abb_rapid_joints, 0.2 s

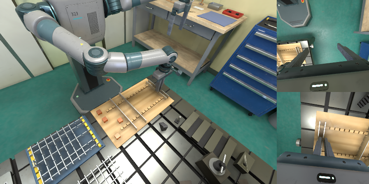R joints 82 -8 -87 61 -99 89 71, 645 154 59, 0 1 -100, -4 -100 -1, 13. L joints 119 72 -96 112 -74 107 -138, 480 449 300, 0 0 -100, 0 100 0, 128. Torso joints 585. Base. Camera 907 -340 662, -42 48 -77, 69 72 8
T_ROB_R: MoveAbsJ [82.5,-7.5,-87.2,61.1,-98.5,89.1,70.9], vmax, fine, tool0;
T_ROB_R: g_MoveTo 12.6;
T_ROB_L: MoveAbsJ [118.6,71.8,-95.6,111.5,-73.5,106.6,-138.3], vmax, fine, tool0;
T_ROB_L: g_MoveTo 128.0;
Set_torso [584.9];
Set_base [0.0,0.0,0.0];

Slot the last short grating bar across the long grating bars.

T_ROB_R: MoveAbsJ [82.3,-7.6,-87.3,61.0,-98.6,88.9,70.8], vmax, fine, tool0;
